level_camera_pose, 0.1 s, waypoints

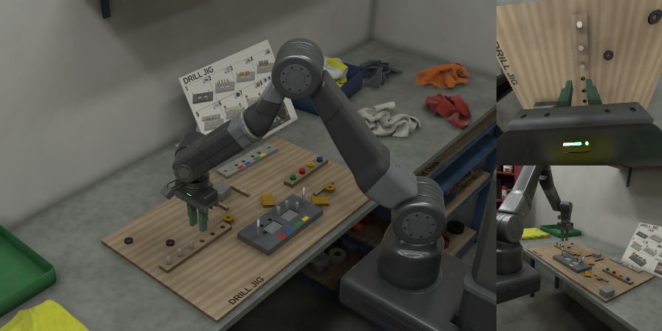R -130 1064 1343, 1 100 0, -75 0 66, 26. Base. Camera 1163, 0 55 84, 100 0 0
R468766586501600500425500566026 B500500500

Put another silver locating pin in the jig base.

R462770583500600500426500567026
